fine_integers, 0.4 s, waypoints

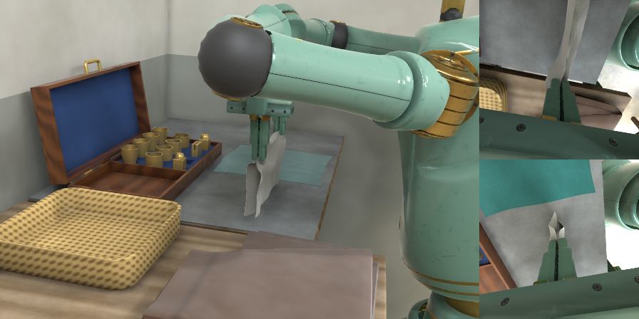R 435 7 132, -4 -1 -100, -98 -21 4, 2. L 393 203 133, -2 -1 -100, -98 -22 3, 2. Base. Camera 13 1074 411, 41 -86 -29, -89 -45 5
43491,660,13166,24234,-19555,-383,185,39267,20330,13314,24299,-19510,-157,181,0,0,0

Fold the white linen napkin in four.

45455,559,11162,23843,-19340,-818,0,41250,20234,11320,23960,-19300,-658,0,-4,-10,-3
